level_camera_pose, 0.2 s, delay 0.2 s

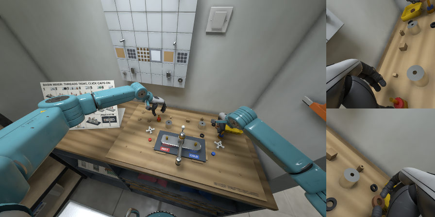R 308 492 377, -1 100 0, 33 0 94, 10, tips 17 29 107, 18 63 108, 6 45 63. L -28 484 496, 0 100 0, -78 0 -62, 42, tips 15 -18 124, 24 -75 125, 6 -75 125. Base. Camera 577, 0 67 74, 100 0 0
R577623344499600500533500594010t500500500i500500500m500500500 L493621374500600500422500438042t500500500i500500500m500500500 B500500500

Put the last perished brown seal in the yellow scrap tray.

R589625352500600500560500580000t500504498i501494497m500500501
